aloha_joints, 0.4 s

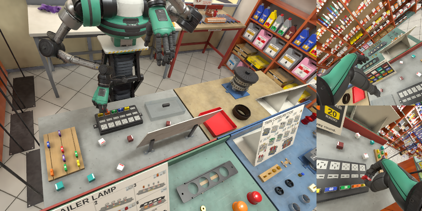R joints -12 41 -27 130 -8 -86 74, 331 -231 108, -1 -1 -100, 85 -52 0, 4, tips 15 35 124, 23 55 125, 7 54 125, -10 42 57, -22 41 52. L joints 97 0 -59 76 52 -108 61, 490 -85 554, 0 0 -100, -100 0 0, 96, tips 15 12 123, 21 -106 124, 4 -106 125, -13 -107 122, -28 -104 102. Torso joints 441. Base. Camera 940 -365 871, -52 43 -74, 45 87 19
[1.693, 0.005, -1.028, 1.333, 0.899, -1.891, 1.068, 1.00, 0.015, 0.012, 0.123, 0.021, -0.106, 0.124, 0.004, -0.106, 0.125, -0.013, -0.107, 0.122, -0.028, -0.104, 0.102, -0.212, 0.719, -0.478, 2.263, -0.131, -1.504, 1.296, 0.04, 0.015, 0.035, 0.124, 0.023, 0.055, 0.125, 0.007, 0.054, 0.125, -0.010, 0.042, 0.057, -0.022, 0.041, 0.052, 0.441, 0.000, 0.000, 0.000]

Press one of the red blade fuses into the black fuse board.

[1.693, 0.005, -1.028, 1.332, 0.899, -1.890, 1.067, 1.00, 0.015, 0.012, 0.123, 0.021, -0.106, 0.124, 0.004, -0.106, 0.125, -0.013, -0.107, 0.122, -0.028, -0.104, 0.102, -0.048, 0.592, -0.777, 2.236, -0.181, -1.427, 1.051, 0.00, 0.016, 0.049, 0.119, 0.022, 0.048, 0.123, 0.006, 0.046, 0.121, -0.011, 0.042, 0.057, -0.021, 0.041, 0.051, 0.441, 0.000, 0.000, 0.000]
